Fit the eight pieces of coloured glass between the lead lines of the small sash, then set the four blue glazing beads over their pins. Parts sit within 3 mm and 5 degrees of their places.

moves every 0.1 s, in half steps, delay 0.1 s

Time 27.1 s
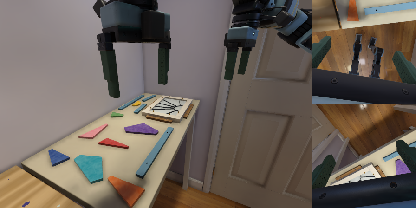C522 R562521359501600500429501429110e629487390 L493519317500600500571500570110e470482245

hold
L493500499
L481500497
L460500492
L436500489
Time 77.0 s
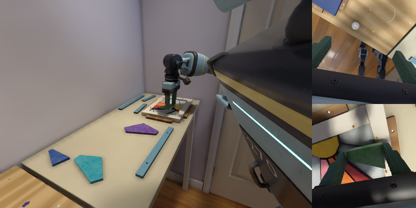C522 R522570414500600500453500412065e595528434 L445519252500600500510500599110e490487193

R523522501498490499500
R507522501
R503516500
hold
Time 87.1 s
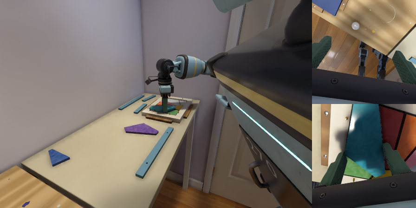C522 R511575420501600500495500600065e585527437 L445519252500600500510500599110e490487193

R503510500
R500510500
R500508500
R500506500
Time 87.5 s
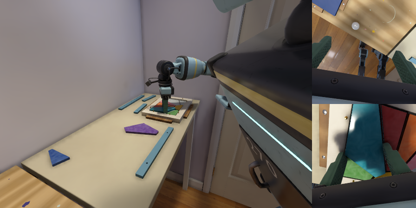C522 R511577420501600500495500600065e586527437 L445519252500600500510500599110e490487193

hold
R500500500
R500500500
hold
R500500500500500500510
R500500500500500500508
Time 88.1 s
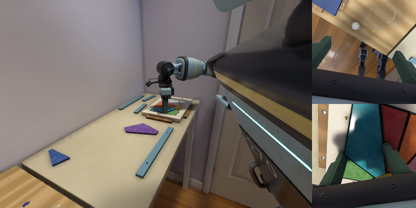C522 R511578420501600499495501600068e586527437 L445519252500600500510500599110e490487193

hold
hold
hold
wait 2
R500490500
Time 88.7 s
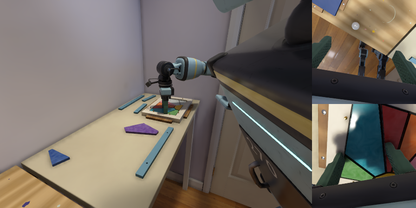C522 R511578420501600499495501600073e586527437 L445519252500600500510500599110e490487193

R501478498
R500470497
R495470493500500500505
R483480480500504500500
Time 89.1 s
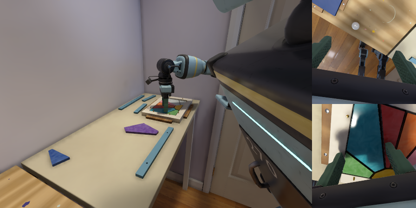C522 R511573420501600500495500600073e585526437 L445519252500600500510500599110e490487193

R467492462500508500505
R446500440500510500500
R430502421500512500506
R422500409498516499500
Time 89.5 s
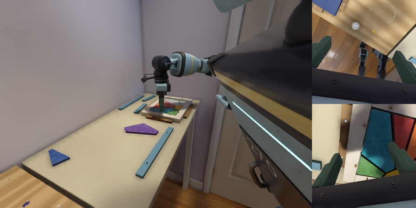C522 R502571410501600500501500600089e570523439 L445519252500600500510500599110e490487193

R419500404498516499505
R425502412499514502500e385474482 Le500500500
R436502426499512502500
R454500449499510502500
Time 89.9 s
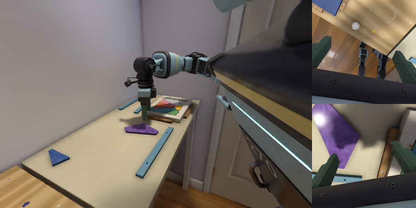C522 R485572391501600500512500599094e545518436 L445520252500600500510500599110e490487193

R473502467500506500500
R487502487
hold
hold
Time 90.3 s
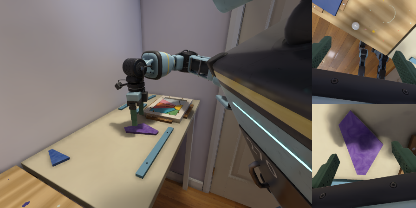C522 R480572385501600500516500599094e539517434 L445519252500600500510500599110e490487193

hold
R508510499
R515522497
R517534498
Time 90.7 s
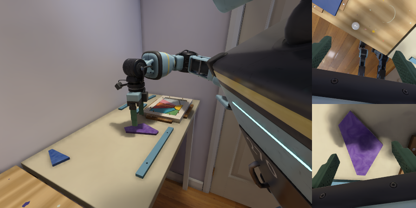C522 R481573385501600500516500599094e540518434 L445519252500600500510500599110e490487193

R514540499
R507536498
R503528497
R500516500
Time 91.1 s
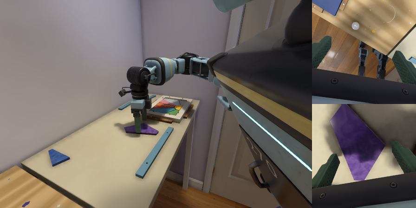C522 R483581384501600500516500599094e541521435 L445519252500600500510500599110e490487193

hold
hold
R500500500500502500480
hold
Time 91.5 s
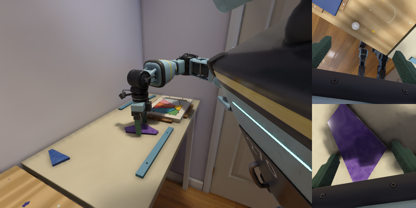C522 R483582385501600500516500599094e541521435 L445519252500600500510500599110e490487193

hold
hold
hold
R500500500500498500493
R500500500500498500504
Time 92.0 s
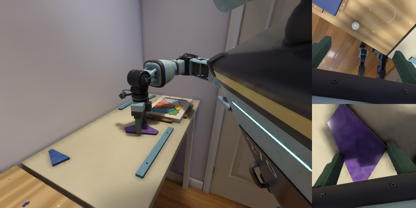C522 R483582384501600500516500599078e541521435 L445519252500600500510500599110e490487193

hold
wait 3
R500488500
R500472500
R500450500
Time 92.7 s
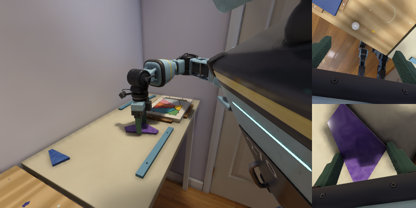C522 R483580384501600500516500599078e541520435 L445519252500600500510500599110e490487193

R503440505500502500500e509478502 Le500500500
R513452521500508500500
R525472544500514500500
R542490571500522500500
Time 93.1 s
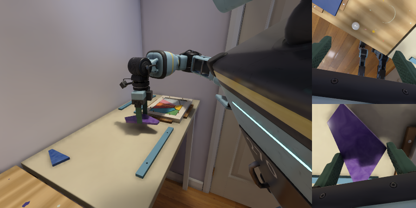C522 R486570389501600500521500598078e547518436 L445519252500600500510500599110e490487193

R556496593500530500500
R563498606500534500500
R566500612501536498500
R567500613501536498500
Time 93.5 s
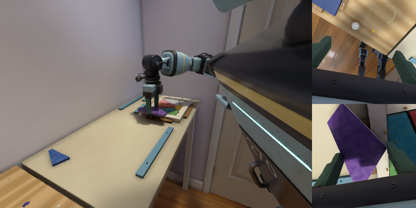C522 R499570411501600499544501590078e571523439 L445519252500600500510500599110e490487193

R567500613501536498500e597526487
R567498613503536500500e585526485
R566498612503536500500e574522483
R566498612500536500500e562520481
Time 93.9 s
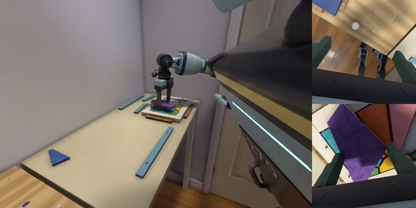C522 R514570435501600499567500574078e590528436 L445519252500600500510500599110e490487193

R564500610500534500500
R556500596501530498500
R546504577501524498500
R527510549503516500500
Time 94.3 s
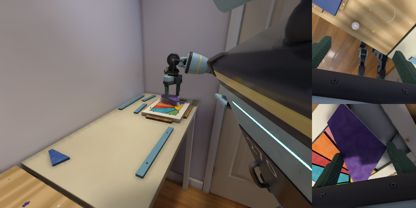C522 R527570456501600499582500557078e598530433 L445519252500600500510500599110e490487193

R514520527503508500500e505508497
R504522511
R500516503
R500508500500500500500
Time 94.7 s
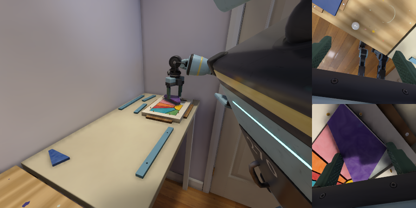C522 R529575459501600500584499554078e599531432 L445519252500600500510500599110e490487193

hold
hold
R498502496
R497506495499500502500
R498508496
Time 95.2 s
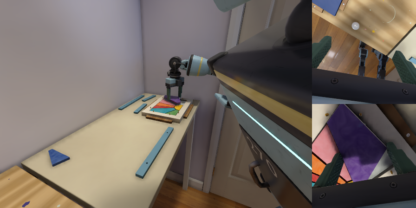C522 R528575459501600499584500554078e600531432 L445519252500600500510500599110e490487193

R500510500
R500510500
R500506500
R500502500
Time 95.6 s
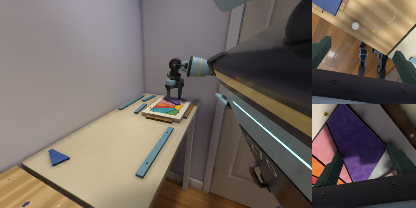C522 R528578459500600499584500554078e600531432 L445519252500600500510500599110e490487193

hold
hold
R500500500500500500510
R500500500500500500508
hold
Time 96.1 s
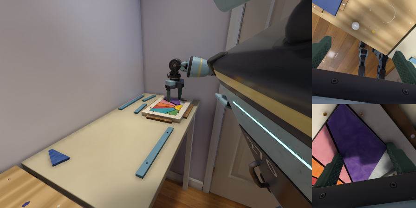C522 R528578459500600499584500554086e600531432 L445519252500600500510500599110e490487193

hold
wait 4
R500490500
R501478498
R500470497
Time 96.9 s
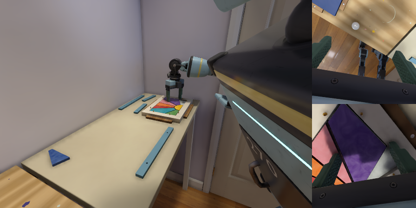C522 R528576459500600499584500554086e600531432 L445519252500600500510500599110e490487193

R495470493500502500504
R480480481500508500500
R463492464500512500506e477498509
R442500442500520500500e463500513
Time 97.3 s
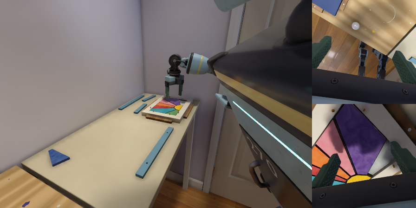C522 R525571456500600499586500551095e597530433 L445519252500600500510500599110e490487193

R426500423500526500504
R415500411500530500500
R410500408497532500505
R409500406497532500500
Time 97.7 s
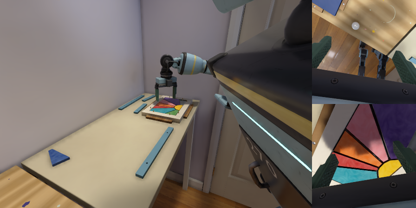C522 R509571439500600500594500533104e583526437 L445519252500600500510500599110e490487193

R409502406500532500500
R409500406500532500500
R410500405499532502500
R409500406499532502500e388474488 Le501500498
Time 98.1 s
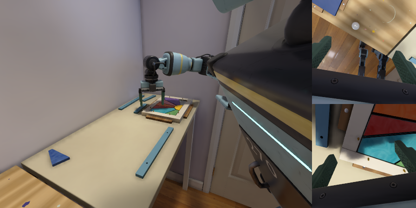C522 R489571419501600500600499510104e560521439 L445519252500600500510500599110e490487193

R410500408500532500500e386472478
R410498408500532500500e388474469
R409500406499532502500e387478458
R409500406499534502500
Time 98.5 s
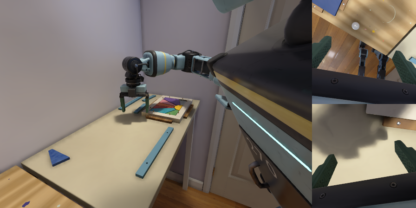C522 R469571399501600500599499486104e535516432 L445519252500600500510500599110e490487193

R409500406500534500500
R410500408500532500500
R410500408499530502500
R410500408499532502500
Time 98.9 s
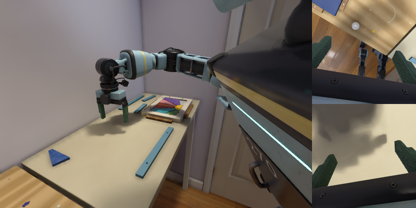C522 R449571379501600500592499462104e512514417 L445519252500600500510500599110e490487193

R409500406500532500500
R409500406500532500500
R412502409500530503500
R417500418500528503500
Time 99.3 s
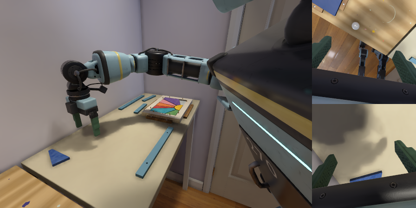C522 R430571358501600499580499441104e494515394 L445519252500600500510500599110e490487193

R430500431500524500500
R450502451500518500500
R469502472500510503500
R485502490500504503500
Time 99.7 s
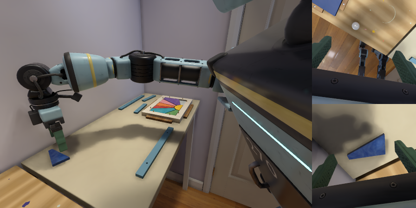C522 R416572344501600499570499428104e486517375 L445519252500600500510500599110e490487193

hold
hold
hold
R495510493
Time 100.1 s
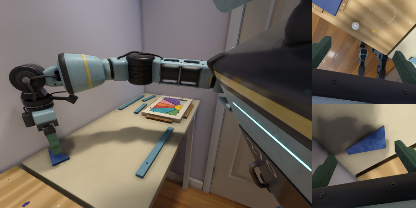C522 R415572344500600499569499428104e486517374 L445519252500600500510500599110e490487193

R489522488
R489534485
R490538490
R495536496
